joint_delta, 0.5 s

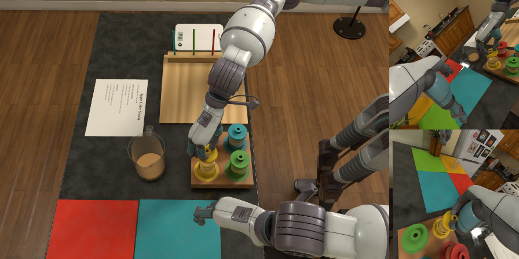R joints 102 -4 -93 68 87 -56 24, 677 368 181, -10 -1 -99, 61 79 -7, 15, tips 22 40 152, 29 76 154, 6 75 153. L joints -5 100 19 89 111 -61 -18, 598 638 297, 0 -1 -100, -95 32 0, 119, tips 21 14 152, 30 -130 154, 6 -130 154. Torso joints 567. Base. Camera 660 901 1125, 6 -54 -84, -99 -12 1

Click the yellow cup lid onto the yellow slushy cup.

R500499499499499501500485t502507498i500495499m500498499 L500500500499500500500500 B500500500
